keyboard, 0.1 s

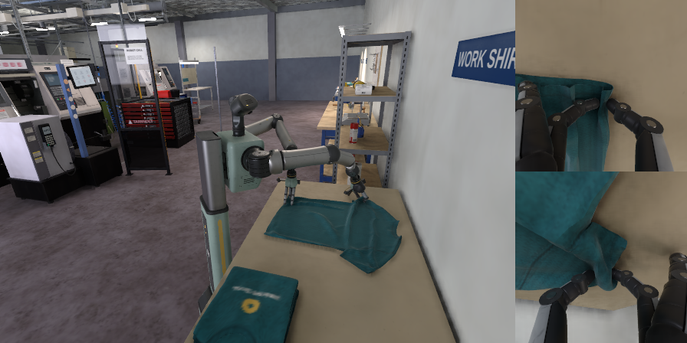R 624 804 1521, 40 90 16, -38 0 92, 18, tips 0 -18 144, 23 97 134, 0 18 146, -23 98 133. L 193 804 1587, 2 100 6, 32 -6 94, 9, tips 0 17 143, 23 -96 135, 0 -10 143, -23 -99 132. Base. Camera 822, -1 36 93, 100 3 0

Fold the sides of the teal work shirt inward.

R> z11 thumb 0 -2 0 ring 0 1 -1 L> x9 thumb 0 1 1 index 0 2 1 middle 0 -3 2 ring 0 2 2
